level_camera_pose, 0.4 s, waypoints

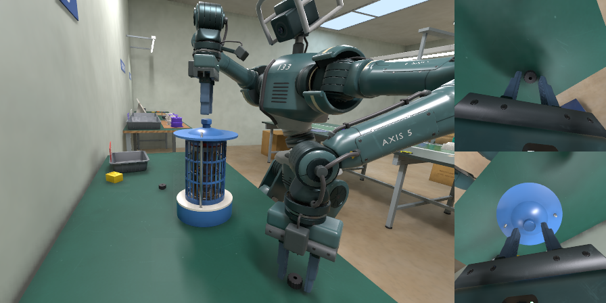R -52 29 566, -1 100 0, -6 0 -100, 44. L 133 299 320, -1 100 1, 83 1 -56, 36. Base. Camera 320, 1 24 97, 100 -4 0
R487507391499600500494500400044 L533575330499600501583501444036 B500500500

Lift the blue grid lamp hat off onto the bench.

R487514392499600500493500400004 L533572330499600501583501444036
